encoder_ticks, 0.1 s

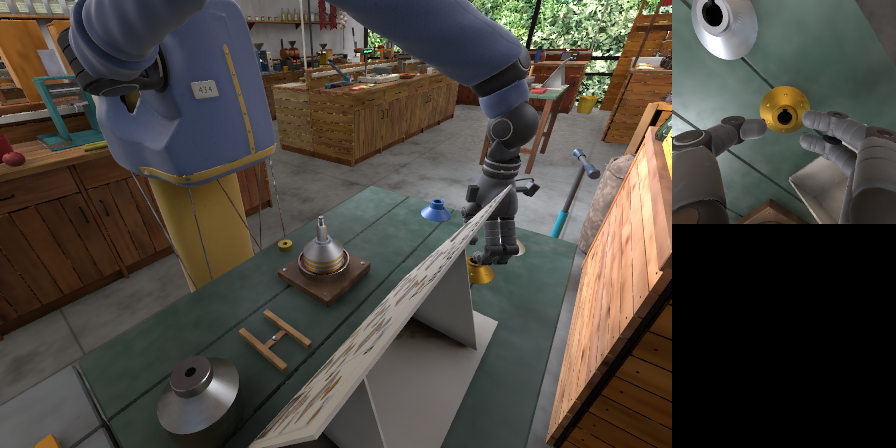R joints 110 2 -131 75 -55 29 -144, 897 50 56, -1 0 -100, 62 -78 0, 40, tips 0 -32 159, 15 30 159, -15 31 160. Torso joints 628. Base. Camera 977 -547 452, -53 67 -52, 80 60 -3
3298,2074,552,2896,1419,2383,404,40,0,-32,159,15,30,159,-15,31,160,628,0,0,2048

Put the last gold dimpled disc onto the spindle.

3282,2072,548,2894,1430,2371,400,40,0,-32,159,15,30,159,-15,31,160,628,0,0,2048
